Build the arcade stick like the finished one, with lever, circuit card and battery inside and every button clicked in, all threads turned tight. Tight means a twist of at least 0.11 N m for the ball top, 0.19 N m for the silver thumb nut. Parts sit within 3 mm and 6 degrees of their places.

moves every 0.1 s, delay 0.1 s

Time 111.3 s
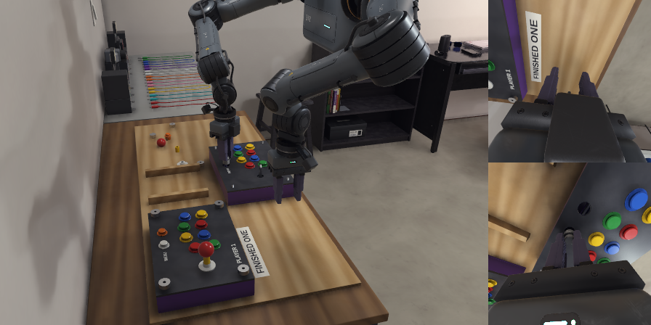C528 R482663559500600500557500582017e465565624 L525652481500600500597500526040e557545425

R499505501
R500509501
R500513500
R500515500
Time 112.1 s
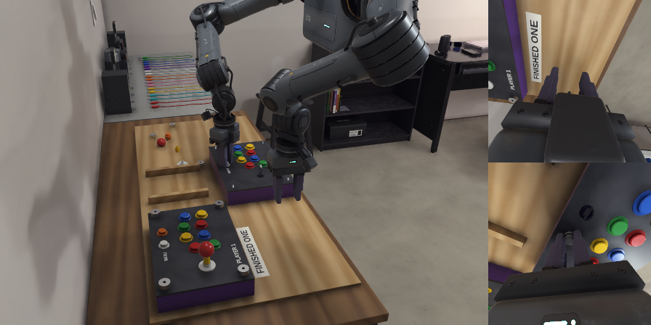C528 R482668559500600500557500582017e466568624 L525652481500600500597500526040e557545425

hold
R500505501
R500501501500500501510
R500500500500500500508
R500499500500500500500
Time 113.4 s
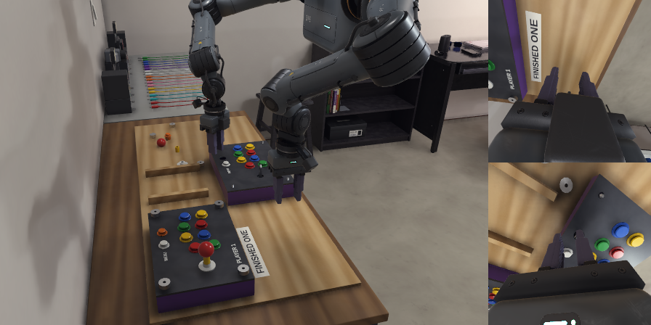C528 R469662575500600500557500582025e465560644 L525652481500600500597500526040e557545425

R460505552
R460506552e509489535
R460506551e509489529
R460506551
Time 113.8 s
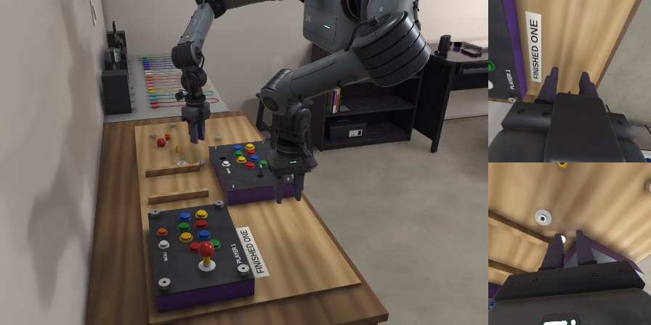C528 R451664598500600500557500582025e469555660 L525652481500600500597500526040e557545425

R460507552
R461507552
R461506551
R462506549
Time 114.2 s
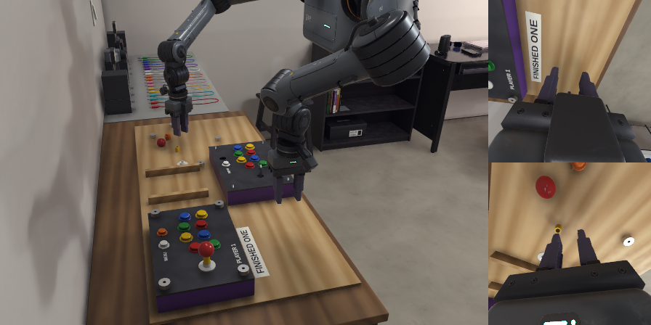C528 R434667621500600500557500582030e472554668 L525652481500600500597500526040e557545425

R469505540
R478504529
R488502515
Re498497498
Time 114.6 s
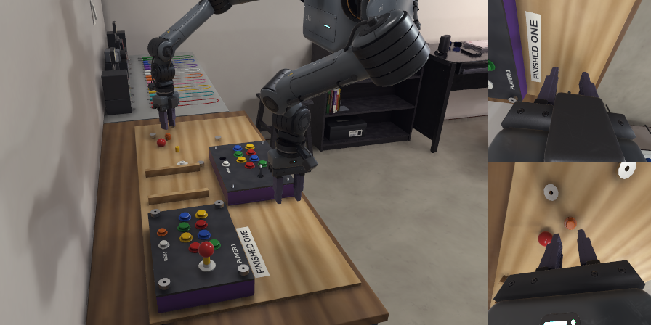C528 R421669637500600500557500582030e472555668 L525652480500600500597500526040e557545425

hold
hold
R500510500
R500520500
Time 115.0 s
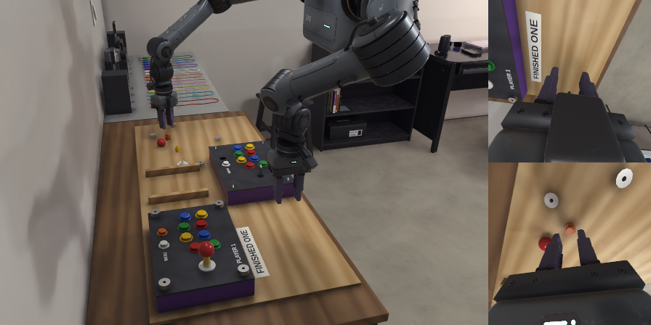C528 R421669638500600500557500582030e472555666 L525652481500600500597500526040e557545425

R501521499
R501516499500500500481
R500509500
hold
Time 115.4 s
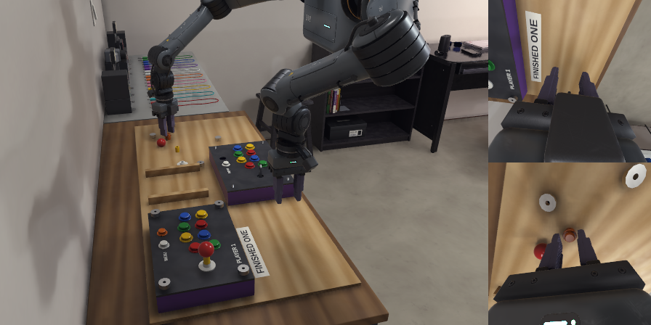C528 R421677637500600500557500582030e471559663 L525652480500600500597500526040e557545425

hold
hold
hold
R500497499
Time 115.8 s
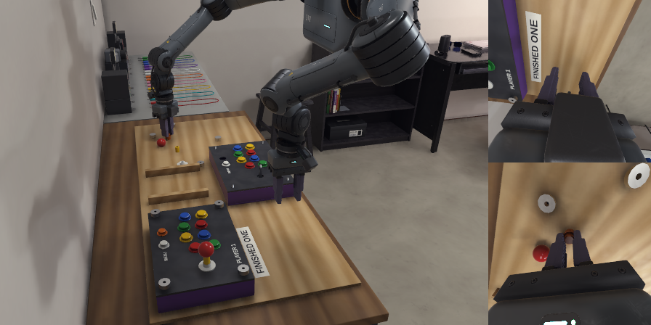C528 R421678637500600500557500582017e471559663 L525652480500600500597500526040e557545425

R504487496500500500493
R510477489500500500504
R521477474
R533483462
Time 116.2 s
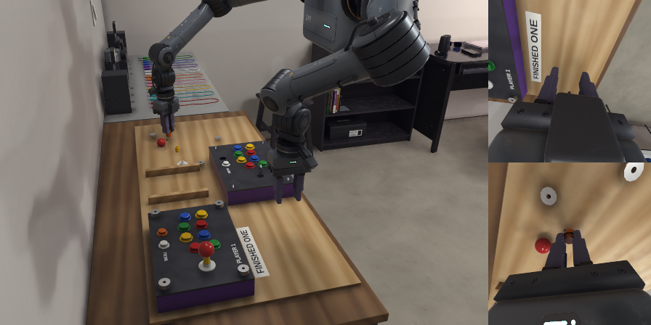C528 R424671634499600500557500582016e473555668 L525652481500600500597500526040e557545425

R539488456e498496499
R539489454e495497493
R539489454e494500489
R540490454e493502486
